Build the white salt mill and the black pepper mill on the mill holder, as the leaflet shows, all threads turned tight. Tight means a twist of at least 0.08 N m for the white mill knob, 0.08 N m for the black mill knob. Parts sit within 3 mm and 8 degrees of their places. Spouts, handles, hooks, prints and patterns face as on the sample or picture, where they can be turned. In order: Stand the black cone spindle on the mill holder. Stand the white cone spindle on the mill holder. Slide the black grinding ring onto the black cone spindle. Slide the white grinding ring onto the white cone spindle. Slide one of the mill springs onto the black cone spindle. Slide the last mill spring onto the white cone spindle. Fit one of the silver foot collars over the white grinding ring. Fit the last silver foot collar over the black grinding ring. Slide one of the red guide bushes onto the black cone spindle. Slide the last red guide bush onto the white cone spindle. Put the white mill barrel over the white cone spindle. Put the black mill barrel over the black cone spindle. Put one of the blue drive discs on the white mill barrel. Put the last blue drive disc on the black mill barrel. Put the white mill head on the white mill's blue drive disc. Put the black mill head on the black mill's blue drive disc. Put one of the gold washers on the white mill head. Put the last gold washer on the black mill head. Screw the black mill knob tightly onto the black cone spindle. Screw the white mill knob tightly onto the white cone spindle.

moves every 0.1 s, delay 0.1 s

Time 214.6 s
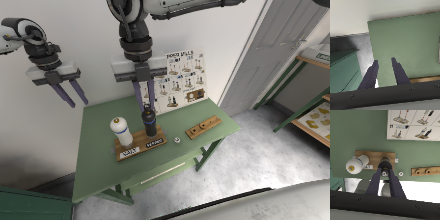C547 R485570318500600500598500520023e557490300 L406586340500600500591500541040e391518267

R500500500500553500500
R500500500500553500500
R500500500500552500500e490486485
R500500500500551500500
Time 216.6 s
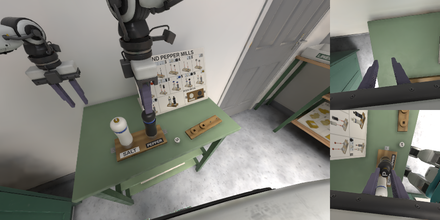C547 R485569318500600500545500411032e551479289 L406585340500600500591500541040e391517267

R501500500500449500500
R500500500500447500500
R500500500500447500500e506512512
R500501500500448500500
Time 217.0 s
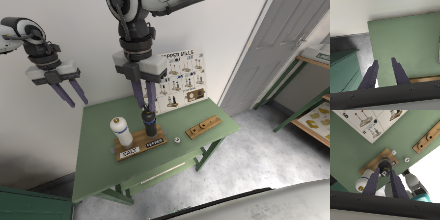C547 R485569318500600500594500467033e555485296 L406585340500600500591500541040e391517267

R500500500500448500500
R500500500500447500500
R500500501500447500500
R500501500500447500500e503512508
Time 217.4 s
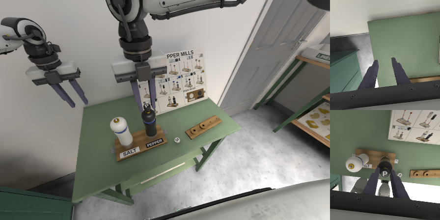C547 R485570319500600500589500546033e557491301 L406586340500600500591500541040e391518267

R500500500500447500500
R500500500500447500500
R500500500500447500500
R500500500500447500500e501510506
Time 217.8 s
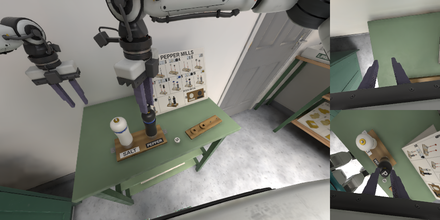C547 R485569319500600500538500593033e559497304 L406585340500600500591500541040e391517267

R500500500500447500500
R500500500500447500500
R500501500500447500500
R500500500500447500500
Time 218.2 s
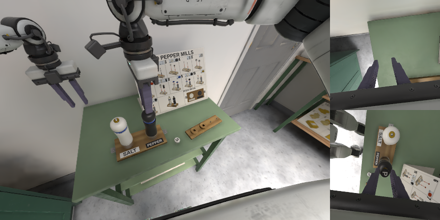C547 R485569319500600501458499591033e560502307 L406585340500600500591500541040e391517267

R500500500500447499500e499508504
R500500500500448499500
R499500499500448500500
R500501500500447500500
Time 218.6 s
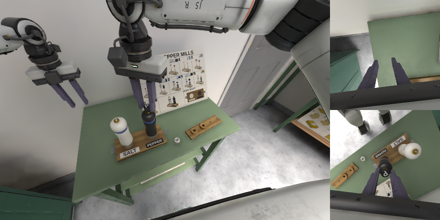C547 R485570319500600501403500523033e560507310 L406586340500600500591500541040e391518267

R500500500500447500500
R500500500500447500500e500506502
R500500500500452500500
R500500500500462500500
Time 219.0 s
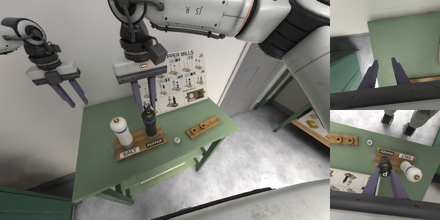C547 R485570319499600500416500446032e560511311 L406586340500600500591500541040e391517267

R500500500500476499500
R500500500500489499500
hold
hold
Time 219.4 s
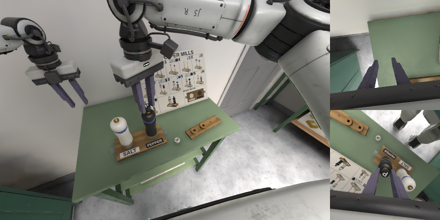C547 R485570319500600500436500423032e560513312 L406586340500600500591500541040e391517267

R500500500500501500485
hold
hold
hold
hold
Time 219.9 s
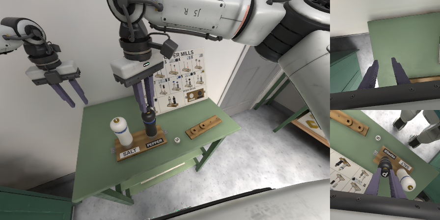C547 R485570319500600500436500423024e559513312 L406586340500600500591500541040e391517267

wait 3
R500500500500512500500
R500500500500526500500
R500500500500539500500
R500500500500548500500
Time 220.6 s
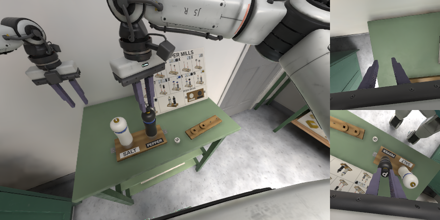C547 R485570319500600500422500437024e559512312 L406586340500600500591500541040e391517267

R500500500500552500500e501489496
R500500500500553500500
R500500500500553500500
R500500500500553500500
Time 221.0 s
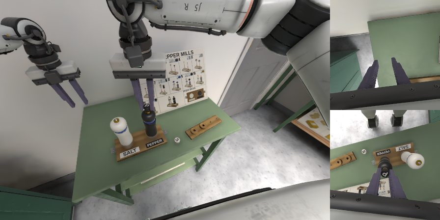C547 R485570319500600500400500509024e560508310 L406586340500600500591500541040e391518267

R500500500501553500500e501487494
R500500500501553500500
R500500500500553500500
R500500500500553500500
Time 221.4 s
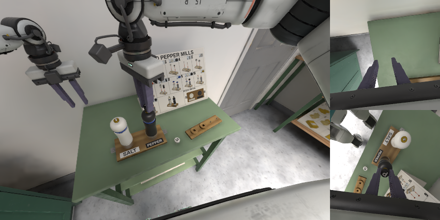C547 R485570319501600501438500578024e559503308 L406586340500600500591500541040e391518267

R500500500500553500500e499487493
R500500500500553500500
R500500500500553500500
R500500500500553500500
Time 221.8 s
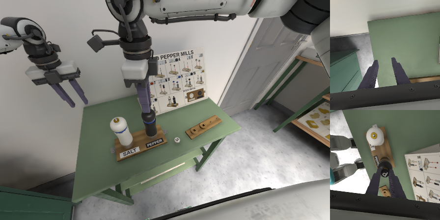C547 R485570319501600500514500599024e559498305 L406585340500600500591500541040e391517267

R500500500501553500500
R500500500501553500500e497485490
R500500500500553500500
R500500500500553500500
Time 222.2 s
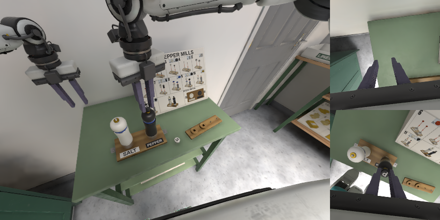C547 R485570318500600500576500566024e558493302 L406585340500600500591500541040e391517267

R500500500500552500500
R500500500500552500500e493485488
R500500500500553500500
R500500500500553500500
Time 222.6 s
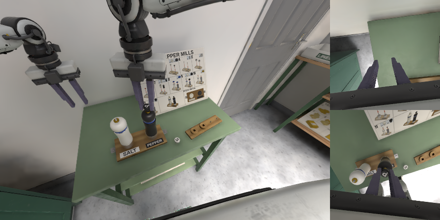C547 R485570319500600500598500481024e556487297 L406585340500600500591500541040e391517267

R500500500500553500500
R500500500500551499500
R500500500500543499500
R500500500500532500500
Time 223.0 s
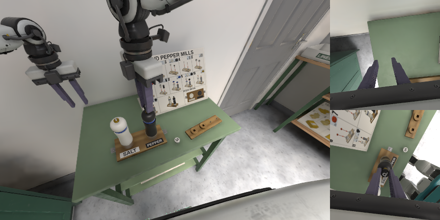C547 R485570319500600500554500416024e552481292 L406586340500600500591500541040e391517267

R500500500500517500500
R500500500500505500500
hold
hold
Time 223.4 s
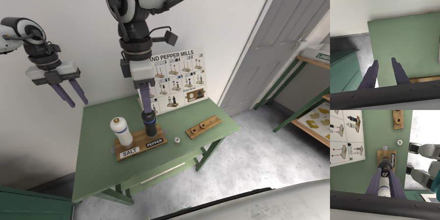C547 R485570319500600500527500404024e551479289 L406586340500600500591500541040e391517267

R500500500500500500510
R500500500500500500509
hold
hold
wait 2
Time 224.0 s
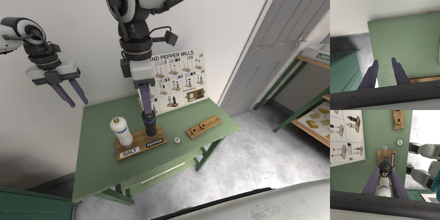C547 R485570319500600500527500404032e551479289 L406586340500600500591500541040e391517267

R500500500500493500500
R500500500500481500500
R500500500500468500500e505506508
R500500500500456500500
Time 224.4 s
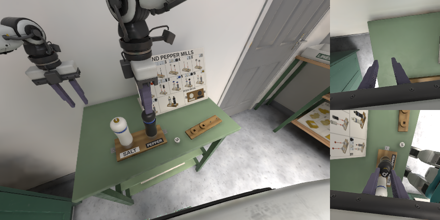C547 R485570319500600500540500408033e552480290 L406586340500600500591500541040e391517267

R500500500500450500500
R501501500500448500500
R500500501500447500500
R500500500500447500500
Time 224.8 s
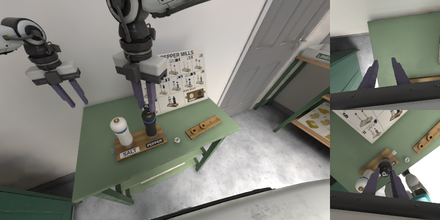C547 R485570318500600500591500458033e555486296 L406586340500600500591500541040e391518267

R500500500500447500500e504512510
R500500500500447500500
R500500500500447500500
R500501500500447500500
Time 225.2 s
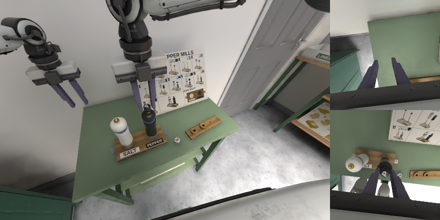C547 R485570319500600500593500537033e558492301 L406586340500600500591500541040e391518267

R500500500500447500500
R500500500500447500500e502511506
R500500499500447500500
R500500500500447500500
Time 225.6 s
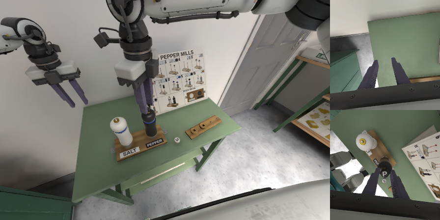C547 R485570319500600500527500596033e559497305 L406585340500600500591500541040e391517267

R500500500500447500500
R500500500500447499500e500509505
R500500500500447499500
R500500500500447500500
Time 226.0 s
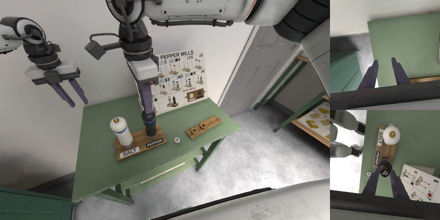C547 R485570319500600501449500586033e560503307 L406585340500600500591500541040e391518267

R500501500499447500500
R500501500500447500500e500509504
R499500500500447500500
R500499500500447500500
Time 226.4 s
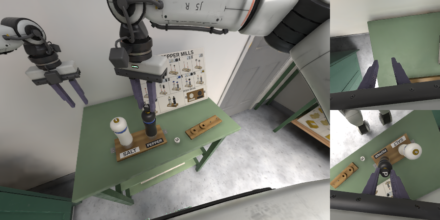C547 R485570319500600501402500522033e560508310 L406586340500600500591500541040e391517267

R500500500500447500500
R500500500500447500500
R500500500500452499500e499504501
R500500500500462500500
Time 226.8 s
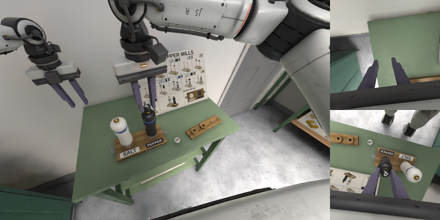C547 R485570319499600500417500445033e560512312 L406586340500600500591500541040e391518267

R500500499500475500500
hold
R500500500500498500500
hold
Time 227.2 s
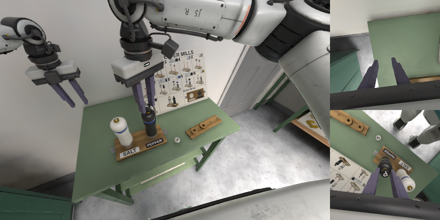C547 R485570318500600500437500422033e560513312 L406585340500600500591500541040e391517267

R500500500500500500485
hold
hold
hold
hold
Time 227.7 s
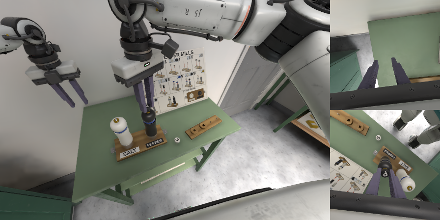C547 R485570318499600500437500422024e560513312 L406585340500600500591500541040e391517267

hold
R500500500500500500494
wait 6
R500500500500512500500
R500500500500526500500
R500500500500538500500
R500500500500546500500
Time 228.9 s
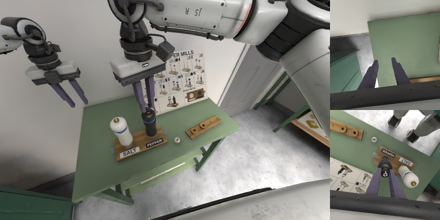C547 R485570318500600500419500441024e560512312 L406585340500600500591500541040e391517267

R500500500500550500500
R500500500500551500500e500489496
R500500500500551500500
R500500500500551500500
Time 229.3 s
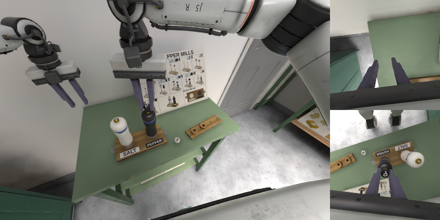C547 R485570318500600500401500514024e560509310 L406585340500600500591500541040e391517267

R500500500500551500500
R500500500500551500500e499488495
R500500500500551500500
R500500500500551500500
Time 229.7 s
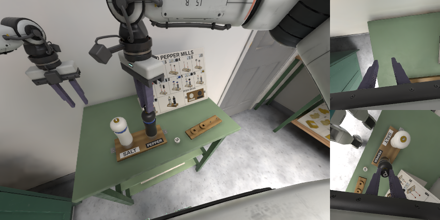C547 R485570318500600500432500573024e560505309 L406586340500600500591500541040e391517267

R500500500500551500500
R500500500500551500500e498488493
R500500500500551500500
R500500500500551500500
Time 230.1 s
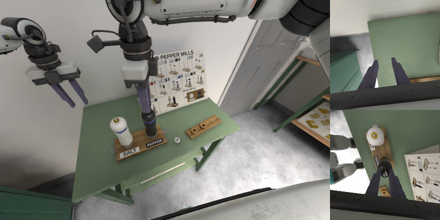C547 R485570318500600500513500599024e559500306 L406585340500600500591500541040e391517267

R500500500500551500500
R500500500500551500500e497486492
R500500500500551500500
R500500500500551500500
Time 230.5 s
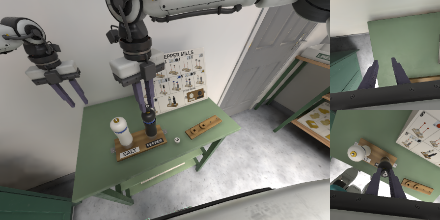C547 R485570319500600500573500569024e558495303 L406585340500600500591500541040e391517267

R500500500500551500500
R500500500500551500500e495486489
R500500500500551500500
R500500500500550500500
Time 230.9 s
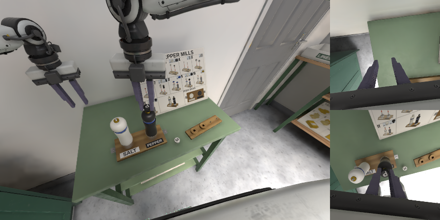C547 R485570319500600500599500488024e556489299 L406586340500600500591500541040e391518267

R500500500500542500500
R500500500500531500500
R500500500500518500500
hold
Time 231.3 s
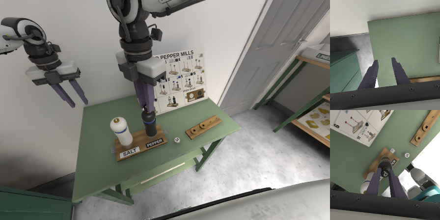C547 R485570319500600500578500437024e555485295 L406586340500600500591500541040e391518267

hold
R500500500500500500523
hold
hold
hold
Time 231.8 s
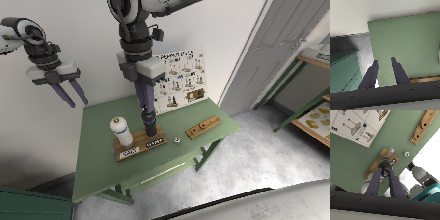C547 R485570318500600500577500436024e554484295 L406586340500600500591500541040e391518267

hold
hold
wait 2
R500494500
R500488500500499500500
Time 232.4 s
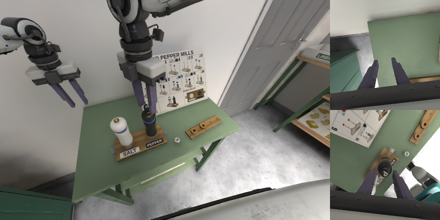C547 R485570318500600500576500435047e554484295 L406586340500600500591500541040e391518267

R501485497500494500500
R502486494500489500500
R504490493500485500500
R504495492500482500500
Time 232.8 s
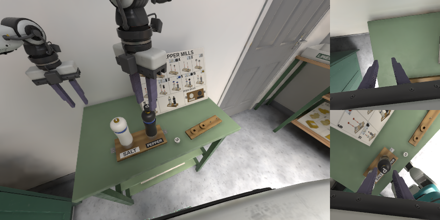C547 R486564317500600500582500442047e556483294 L406586340500600500591500541040e391518267

R504498492500481500500
R504500492499481500500
R504502493499481500500e505501501
R504503493500482500500e505501501
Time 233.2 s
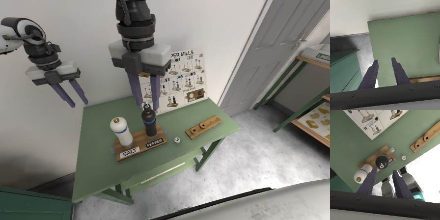C547 R487563314499600500593500464047e559484294 L406586340500600500591500541040e391518267

R504503493500482500500e506503503
R505503494500481500500
R505504495500481500500
R504504495500482500500
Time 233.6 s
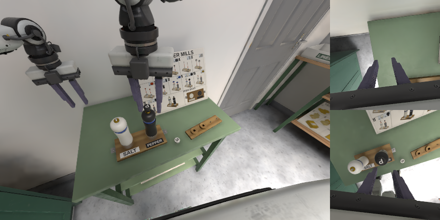C547 R489564311500600499600500496047e562485295 L406586340500600500591500541040e391518267

R504504495499482500500
R504505495499481500500
R505505495500481500500
R505505496500482500500
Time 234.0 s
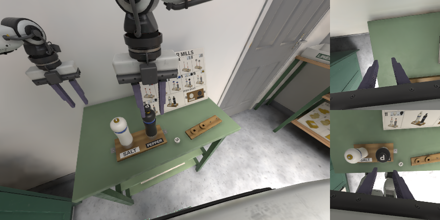C547 R491566309500600499597500525047e565487298 L406586340500600500591500541040e391518267

R505506496500482499500
R504506496500481500500
R504506496500481500500
R505506497500482500500
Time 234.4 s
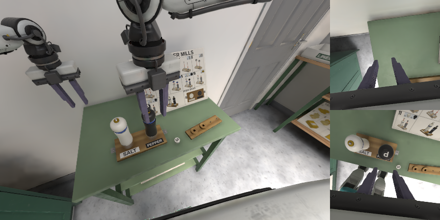C547 R493569307501600499585500552047e567490300 L406586340500600500591500541040e391518267

R504506497500482500500
R504506497500481500500
R505506497500481500500e504505502
R505506498500482500493e504504502
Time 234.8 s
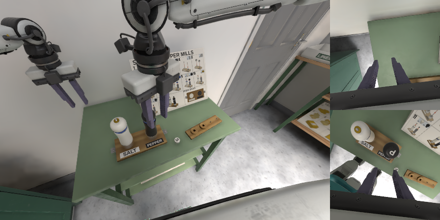C547 R495571305501600499567500574047e569493302 L406586340500600500591500541040e391518267

R504507498500482500500e504506504
R504507498499481500500e504507504
R505507498500481500500
R505507498500482500500
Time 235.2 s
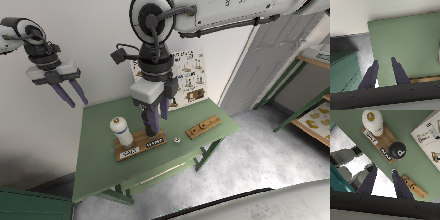C547 R497574304501600499543500590047e571496303 L406586340500600500591500541040e391518267

R504507498500482500500
R504507499500481500500
R505508499500481500500
R505508500500482500500
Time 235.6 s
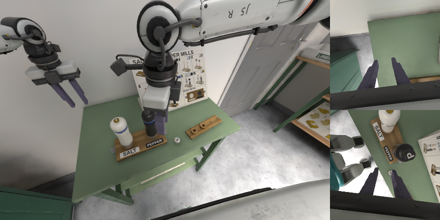C547 R499577304501600500519500598040e573499305 L406585340500600500591500541040e391517267

R505507499500482500500
R504507500500481500500
R504508500500481500500
R505508500500482500500
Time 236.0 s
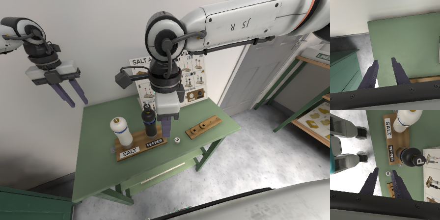C547 R501581303501600500486500599040e575503306 L406585340500600500591500541040e391517267

R505507500500482500500
R504508500500481500500e503505502
R504508500500481500500e502504501
R504508501500482500500
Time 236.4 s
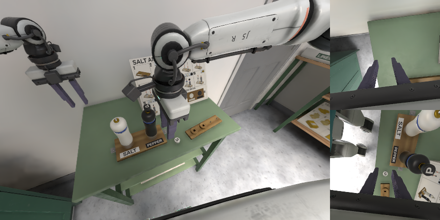C547 R503584303501600501458500591040e577506307 L406586340500600500591500541040e391518267

R504508501500482500500
R504508501500481500500
R505508501500481500500
R505508501500482499500
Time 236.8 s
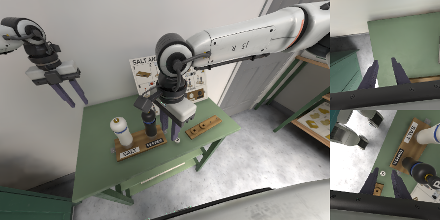C547 R505587304500600501437500578040e579510308 L406586340500600500591500541040e391518267

R504508502500482499500
R503508502500483500500
R502505501500489500500
hold
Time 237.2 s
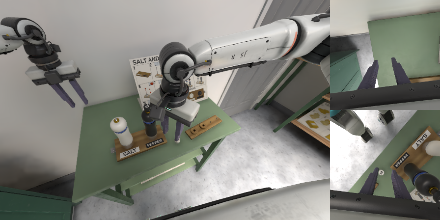C547 R507591304501600501418500557040e581513309 L406586340500600500591500541040e391517267

hold
R502504501499493501500
R505508502499485501500
R506509502500482500500e506505500
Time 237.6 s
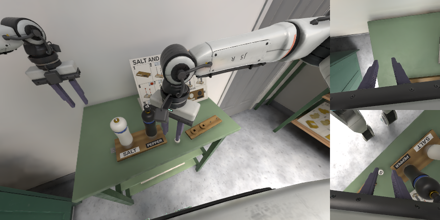C547 R507592305501600501413500550040e582514309 L406586340500600500591500541040e391518267

R504508502500481500500e504503500
R504508503500481500500
R504509503500482500500
R504509503500482500500
